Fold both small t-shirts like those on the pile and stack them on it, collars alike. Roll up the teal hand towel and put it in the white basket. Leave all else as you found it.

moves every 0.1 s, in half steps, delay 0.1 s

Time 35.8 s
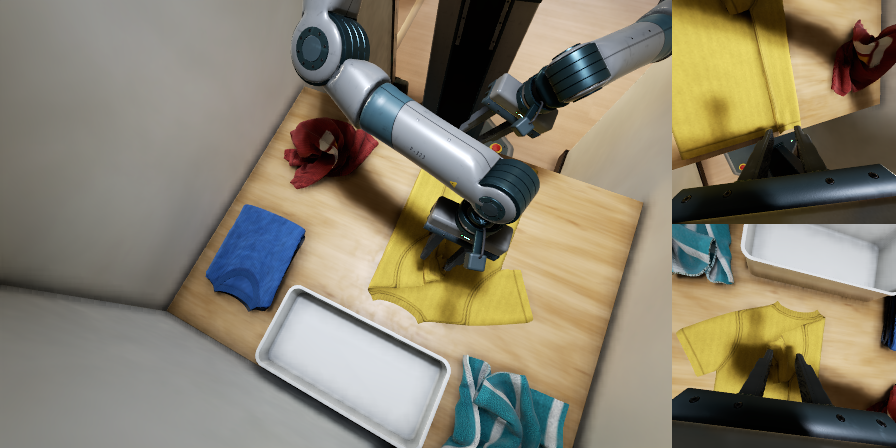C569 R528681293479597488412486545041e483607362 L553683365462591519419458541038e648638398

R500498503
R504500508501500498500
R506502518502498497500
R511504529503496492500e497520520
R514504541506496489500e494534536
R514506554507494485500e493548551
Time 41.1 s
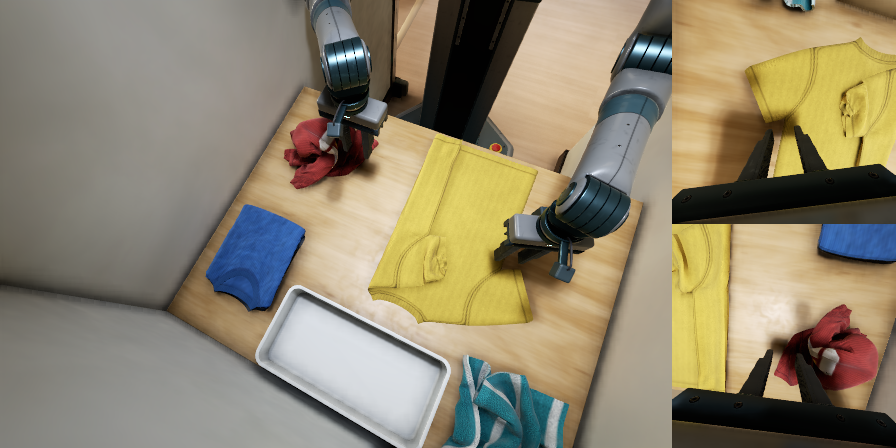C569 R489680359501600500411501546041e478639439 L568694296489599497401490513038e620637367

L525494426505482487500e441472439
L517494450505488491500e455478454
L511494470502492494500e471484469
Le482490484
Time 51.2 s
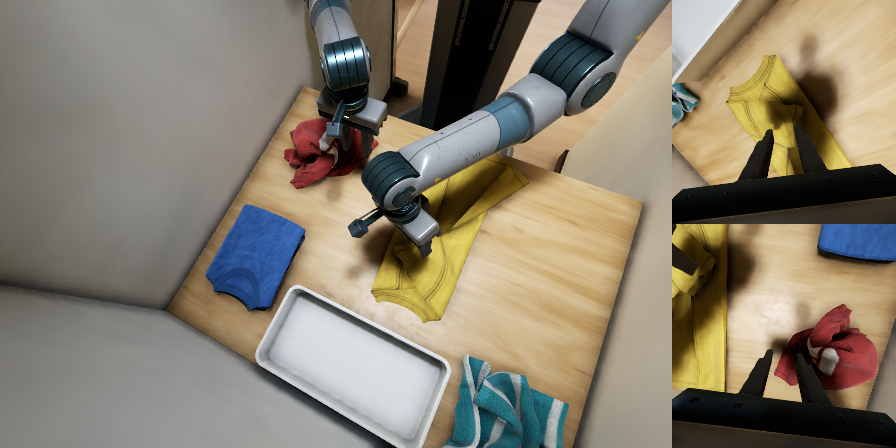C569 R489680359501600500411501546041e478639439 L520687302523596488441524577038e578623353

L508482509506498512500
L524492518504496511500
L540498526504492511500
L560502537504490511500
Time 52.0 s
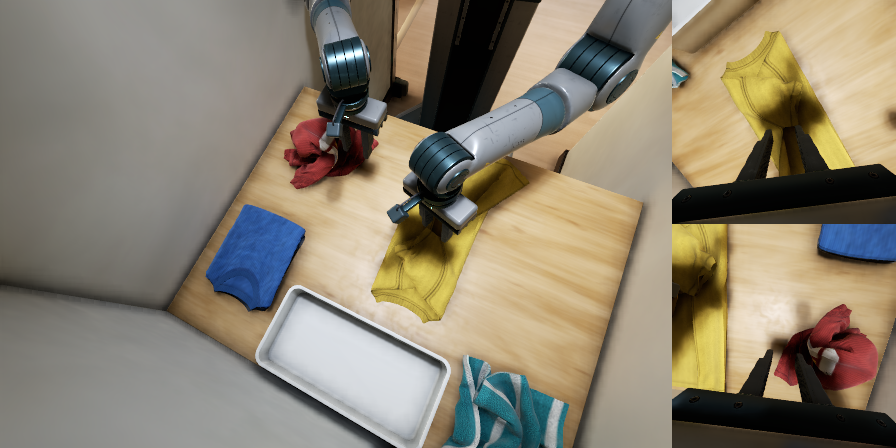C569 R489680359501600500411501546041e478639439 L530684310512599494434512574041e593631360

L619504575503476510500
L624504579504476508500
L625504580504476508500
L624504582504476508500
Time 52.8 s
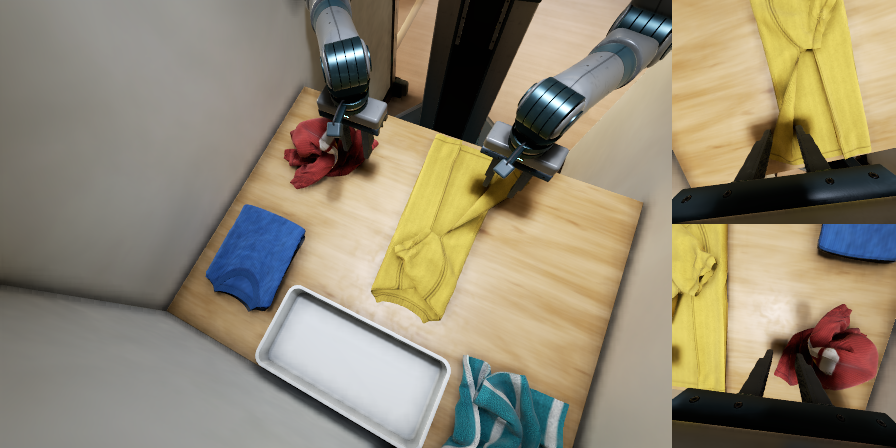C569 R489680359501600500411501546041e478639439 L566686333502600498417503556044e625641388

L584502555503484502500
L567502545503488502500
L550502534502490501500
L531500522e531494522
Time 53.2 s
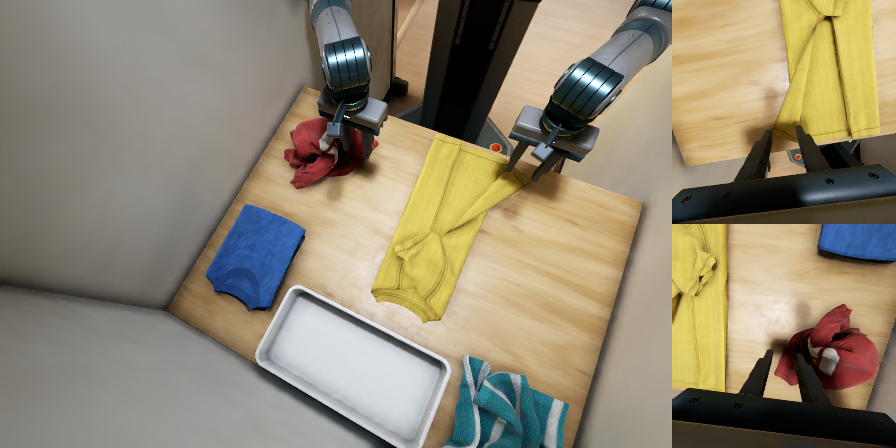C569 R489680359501600500411501546041e478639439 L580686342500600500412500548044e637641399

L519500512500496500500
hold
hold
hold
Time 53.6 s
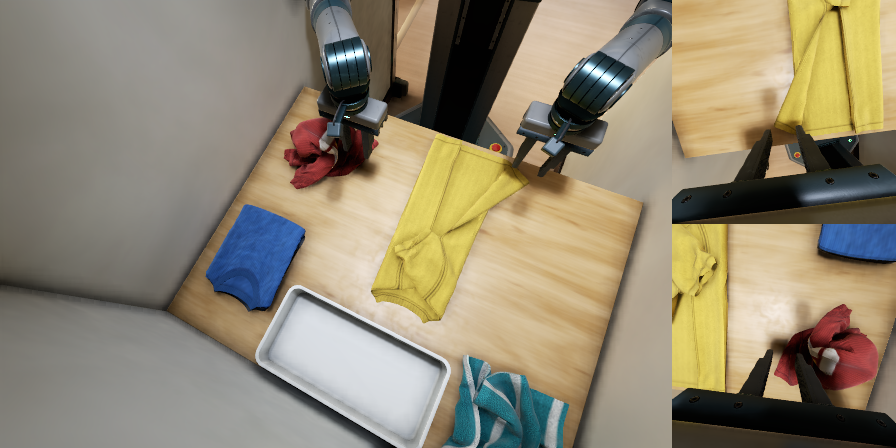C569 R489680359501600500411501546041e478639439 L583686344500600500411500546044e641640402

hold
L500502500500506500500
L500508497500514500500
L499518494500526500500
L502526491500536500497
L503534490500544500500
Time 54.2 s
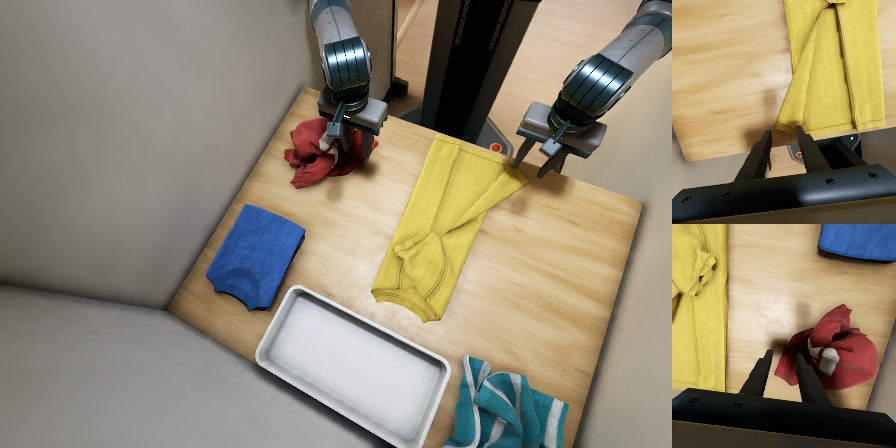C569 R489680359501600500411501546041e478639439 L583688344500600500414500551044e642640401

L501540488500550500500
L503542487500552500500
L501542488499548502500
L502538491500540503500
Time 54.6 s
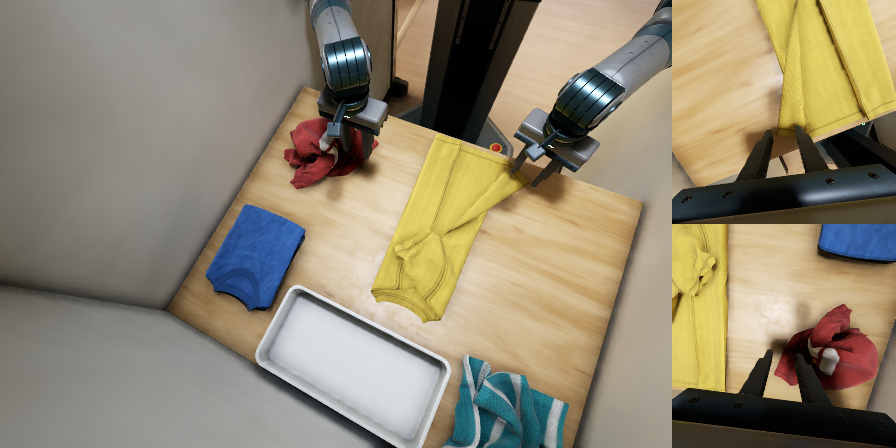C569 R489680359501600500411501546041e478639439 L583693342501600500429500570041e647638395

L501532493499530502500
L500526497500520500500
L500520500500510500500
L500514500
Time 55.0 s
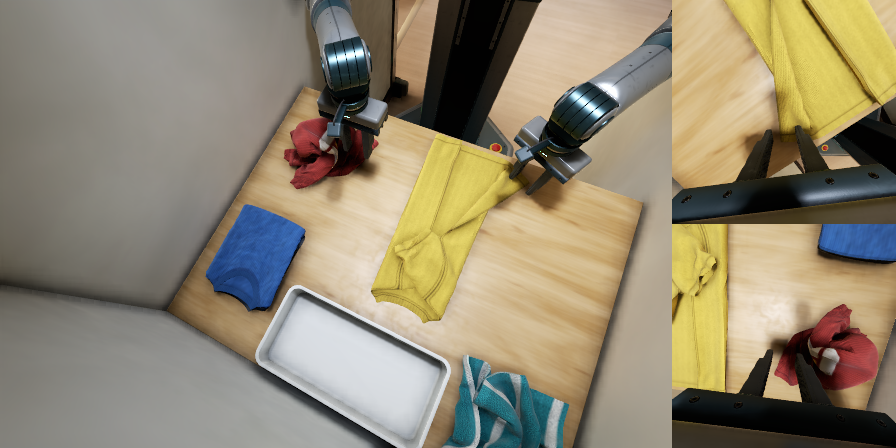C569 R489680359501600500411501546041e478639439 L583699341500600500443500582041e651637392

L500510500
hold
hold
hold
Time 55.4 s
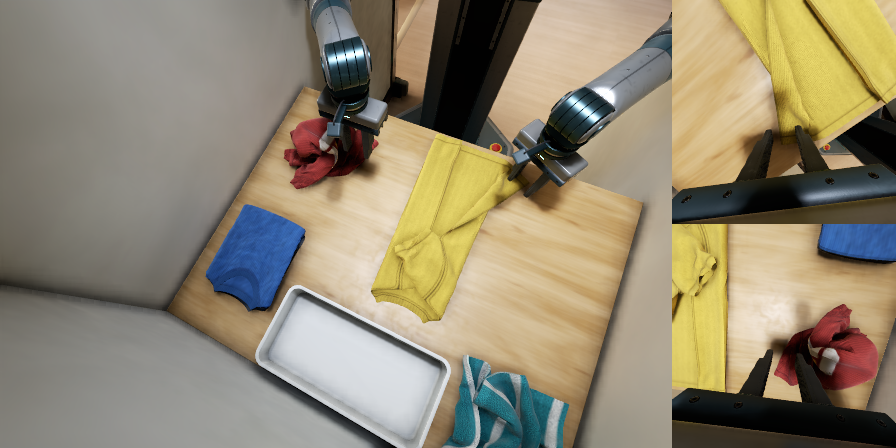C569 R489680359501600500411501546041e478639439 L583701340500600500444500583041e651637391

hold
L502502501500500500494
hold
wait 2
L502500501498500499494
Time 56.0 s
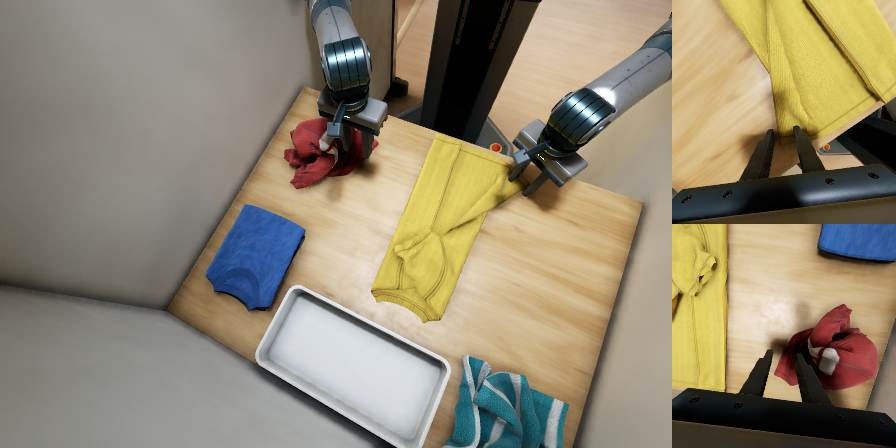C569 R489680359501600500411501546041e478639439 L583701340500600501445499583035e651637391

hold
L502500501498500499493
hold
hold
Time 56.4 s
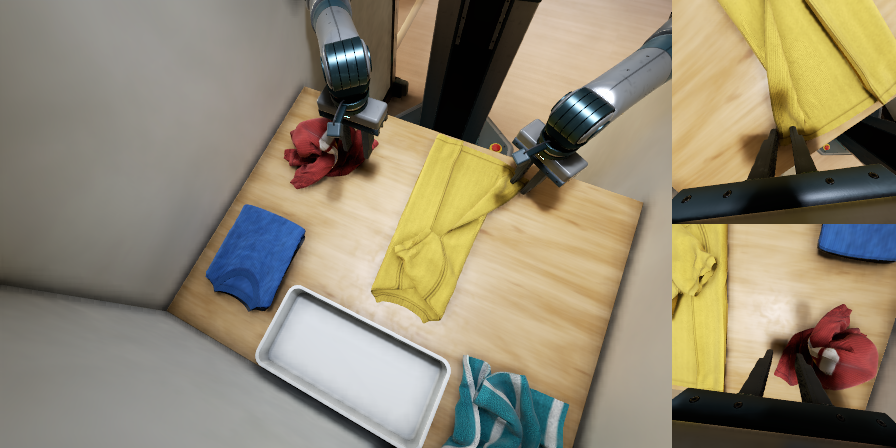C569 R489680359501600500411501546041e478639439 L583701340500600500445500583022e651637391

hold
L502502501500500500494
hold
hold
hold
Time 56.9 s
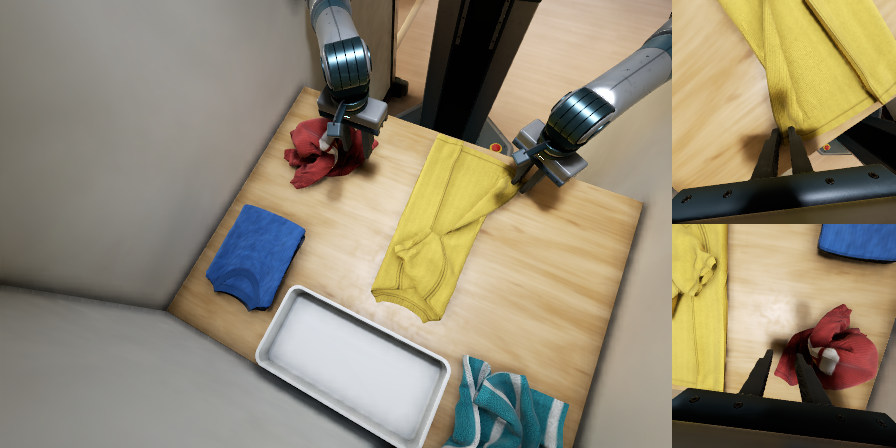C569 R489680359501600500411501546041e478639439 L583701340500600500445500583017e651637391

L502500501500500500494
hold
hold
hold
L502502501498498499497
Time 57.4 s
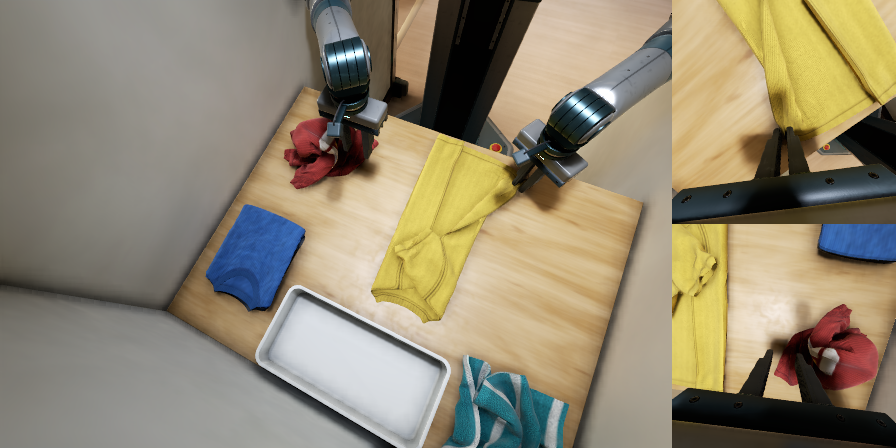C569 R489680359501600500411501546041e478639439 L583701340500600501445499583011e651637391

L502502501498498499497
L502502501498500499497
L502500501500500500500
hold
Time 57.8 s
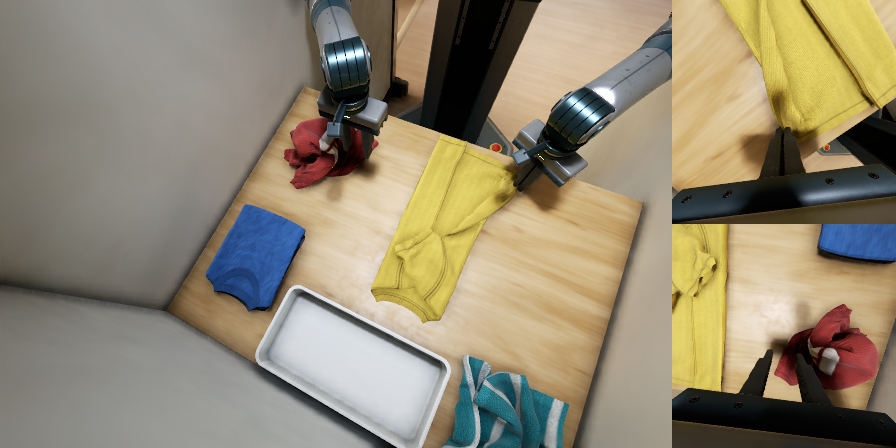C569 R489680359501600500411501546041e478639439 L583701340500600500444500583003e651637391

hold
hold
L502502501500500500490
hold
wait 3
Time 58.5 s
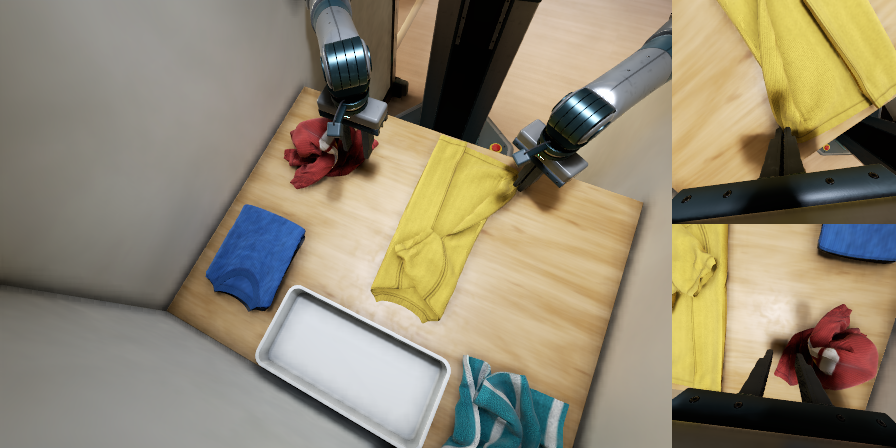C569 R489680359501600500411501546041e478639439 L583701340500600501445499583003e651637391

L502498504498496499500
L502494507497492498500
L504488511497486495500
L503480515495482493500
L501474518495476491500
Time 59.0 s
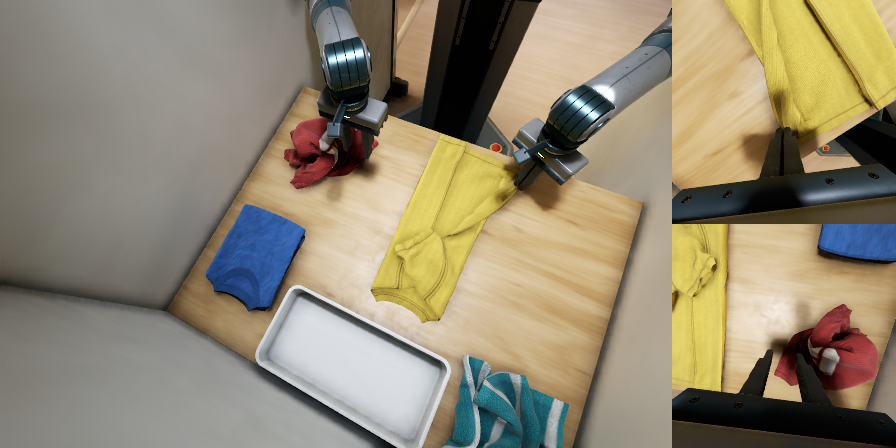C569 R489680359501600500411501546041e478639439 L583700341501600499441501581003e651637392

L501472518493472489500
L498472519493472489500
L500472520493472489500
L495474519491474488500
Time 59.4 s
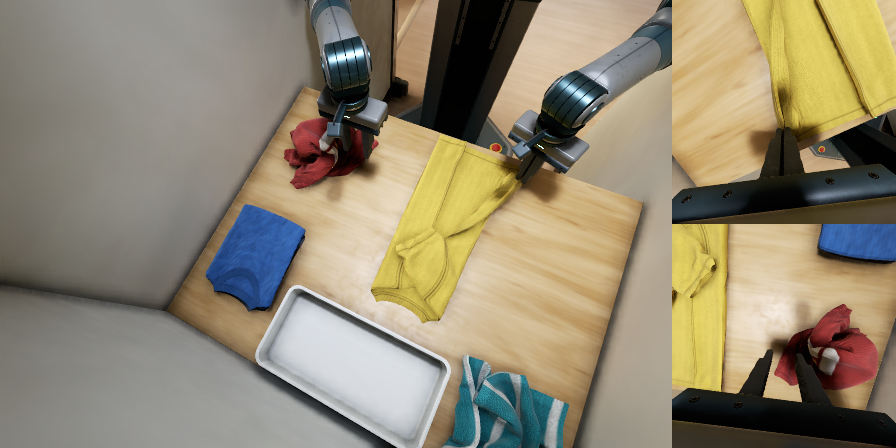C569 R489680359501600500411501546041e478639439 L583696344506600497431507572002e647638396

L492476519490476487500
L488480521488476486500
L483480522488476486500
L479480524487478485500
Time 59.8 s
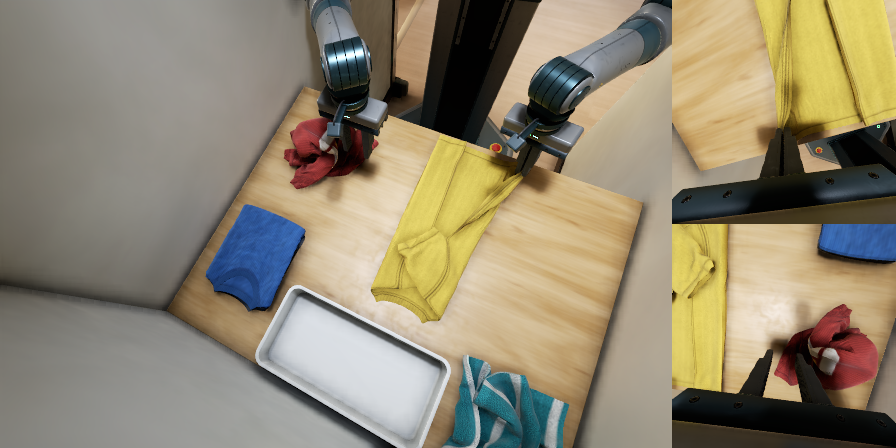C569 R489680359501600500411501546041e478639439 L582693346514599493423515562002e642640399

L476482524486478482500
L474486523486482482500e439510523
L474490520486484482500e437508529
L474496520488488483500e434506535
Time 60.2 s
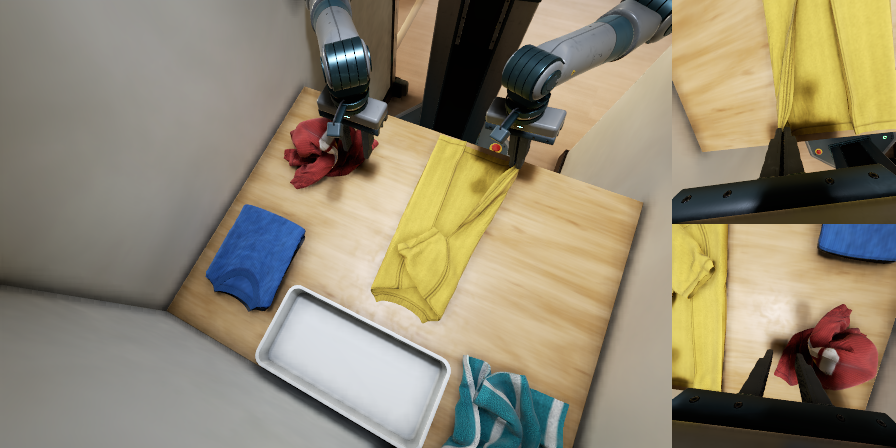C569 R489680359501600500411501546041e478639439 L578690350523597488418526552002e634641403

L475502519488492483500e435504541
L475508519486494482500e431502545
L474514517485494480500e431498550
L475518516485496480500e428496553
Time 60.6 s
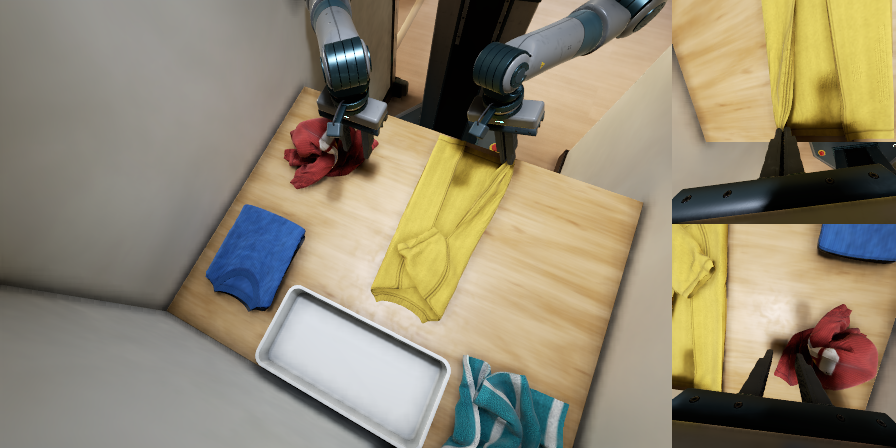C569 R489680359501600500411501546041e478639439 L574691352533593483419537546002e624642408

L475522516488496480500e428492553
L478522516488496483500e434492545
L479522514490498484500e443492537
L486518512491498488500e457492530
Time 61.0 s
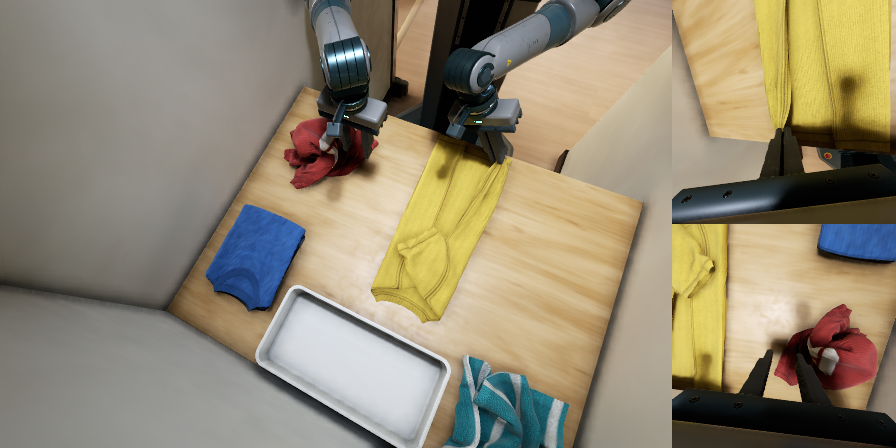C569 R489680359501600500411501546041e478639439 L570694355543588478422548541002e613641416

L490512510495500491500e466492524
R502498501 L496506505e478494516
L498502503
hold
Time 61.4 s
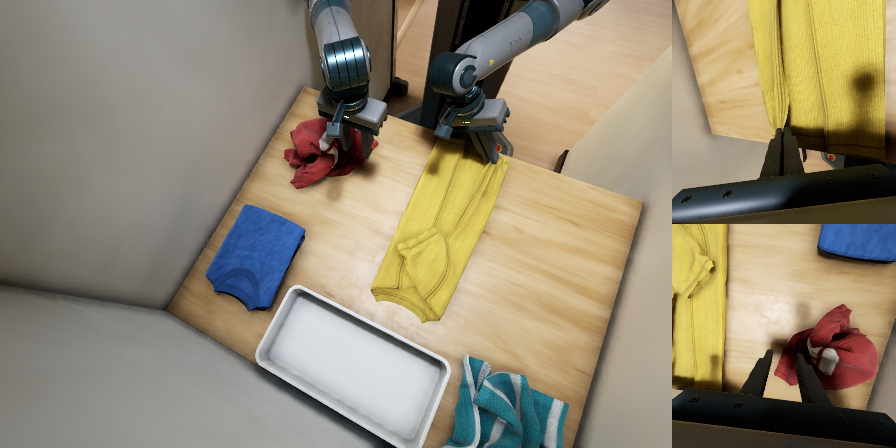C569 R489680359501600500411501546041e478639439 L569696356547585476425553539002e607640420

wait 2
L499500502
L496500505
L492502507
L488502509
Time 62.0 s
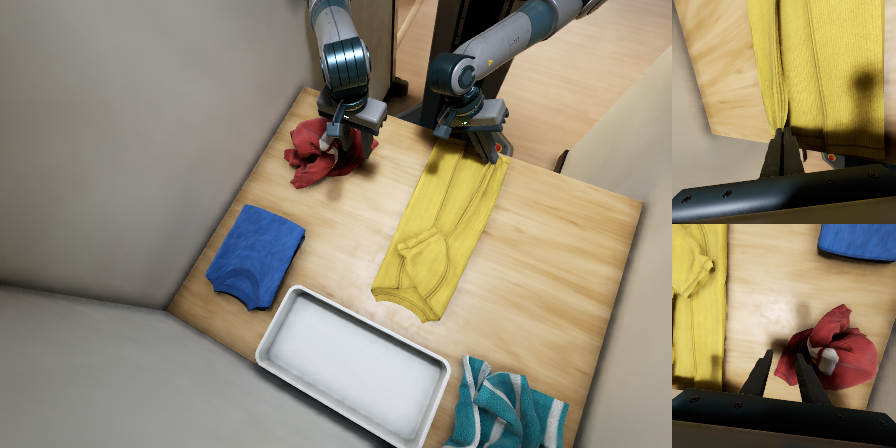C569 R489680359501600500411501546041e478639439 L568697356547585476425553539002e606640421

L488502509e494502495
L489502507500500500510e499502489
L495500503500500500505e503504487
L499500502500498500506
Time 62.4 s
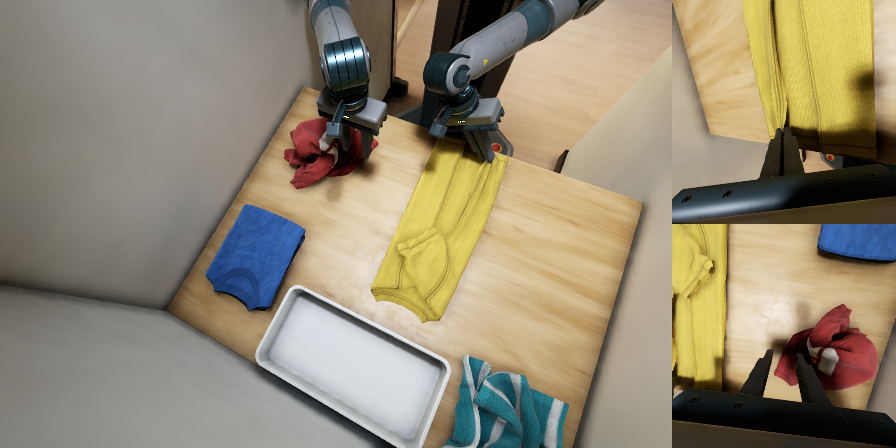C569 R489680359501600500411501546041e478639439 L566697357547585476425553539008e605640421

L503496500
L504494501499500502512e494498511
L506492499e495496513
L504490501499500502506
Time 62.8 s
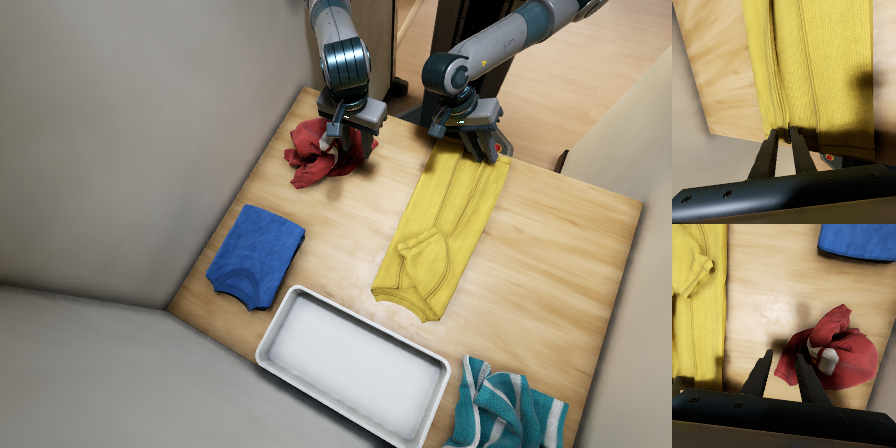C569 R489680359501600500411501546041e478639439 L566697357547585476425553539022e605640420

L502486501502500504500
L498480503504500508506
L493472505509500515500
L489466507511500521505
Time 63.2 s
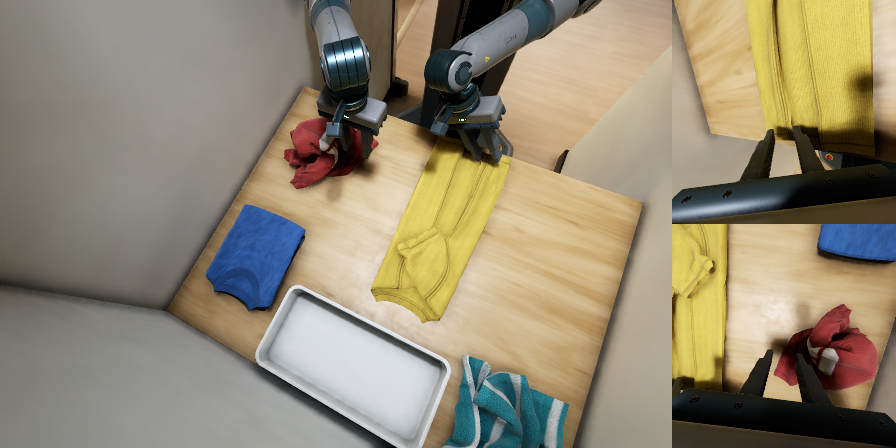C569 R489680359501600500411501546041e478639439 L566695357546586476424551539034e605640422

L485460509515500527500
L483458512515500530504
L483458512517500531500
L484462510515500530500e512502497
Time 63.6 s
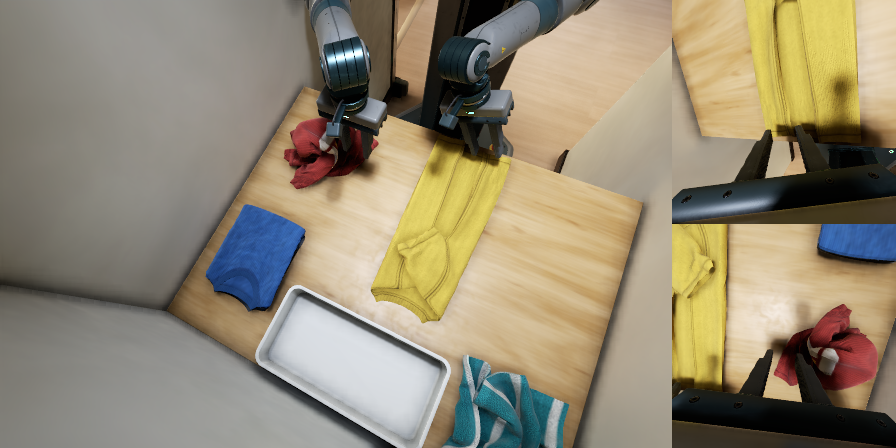C569 R489680359501600500411501546041e478639439 L564690358535592482418539542043e606639423

L488468509513500525500e515504491
L491476505508500519500
L493484505506500512500
L498492503
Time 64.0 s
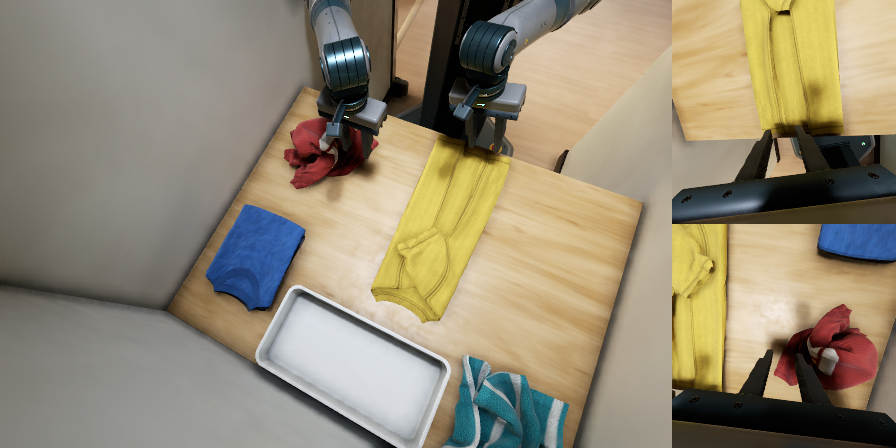C569 R489680359501600500411501546041e478639439 L562685359521597489414524545043e607640423

hold
hold
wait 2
L499502494500504500500
L494506485501508498500
